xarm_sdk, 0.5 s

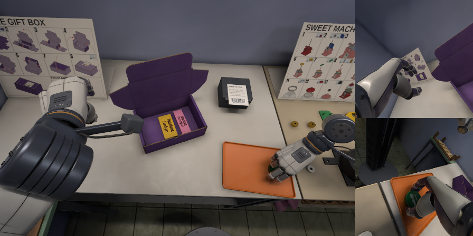R 337 -280 19, 0 0 -100, -26 96 0, 49, tips 15 14 125, 24 77 125, 6 80 125, -10 40 63, -21 39 57. L 590 228 290, 42 2 -91, -91 -3 -42, 40, tips 15 -20 125, 23 -74 126, 7 -74 125, -10 -40 66, -21 -39 59. Camera 314 118 631, 47 -18 -87, -31 -95 3
right.set_servo_cartesian([336.9, -280.0, 18.9, 180.0, 0.0, -164.7])
right.set_gripper_position(438)
right.move_thumb(15.2, 14.0, 124.5)
right.move_index(23.8, 76.6, 125.3)
right.move_middle(5.8, 80.2, 125.5)
right.move_ring(-9.6, 40.3, 63.4)
right.move_little(-21.1, 39.0, 57.1)
left.set_servo_cartesian([590.3, 227.7, 290.0, -155.1, 0.2, -87.8])
left.set_gripper_position(351)
left.move_thumb(14.7, -19.5, 124.7)
left.move_index(23.5, -74.1, 125.7)
left.move_middle(6.8, -74.1, 125.0)
left.move_ring(-10.2, -40.0, 66.2)
left.move_little(-21.4, -39.0, 59.3)

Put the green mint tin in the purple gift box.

right.set_servo_cartesian([337.3, -280.4, 77.6, 180.0, 0.1, -164.7])
right.set_gripper_position(303)
right.move_thumb(16.1, 31.4, 121.4)
right.move_index(22.8, 66.6, 124.3)
right.move_middle(5.9, 70.1, 123.2)
right.move_ring(-9.5, 40.2, 58.7)
right.move_little(-20.6, 39.0, 54.3)
left.set_servo_cartesian([590.7, 227.7, 289.8, -155.1, 0.2, -87.8])
left.set_gripper_position(347)
left.move_thumb(14.6, -19.6, 124.7)
left.move_index(23.4, -73.7, 125.7)
left.move_middle(6.9, -73.4, 125.2)
left.move_ring(-10.3, -40.5, 65.4)
left.move_little(-21.2, -38.9, 59.4)
